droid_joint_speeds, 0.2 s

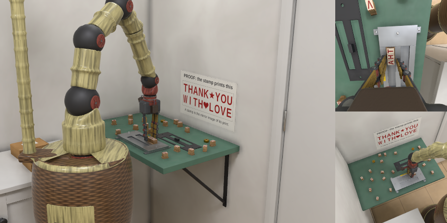R joints 24 14 35 102 0 29 115, 479 -200 41, 0 0 -100, -65 76 0, 34. Torso joints 257. Camera -1448 -416 723, 96 7 -28, 7 -100 1

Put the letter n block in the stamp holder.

[0.00, -0.14, -0.09, 0.05, 0.00, 0.18, -0.01, 0.74, 0.000]
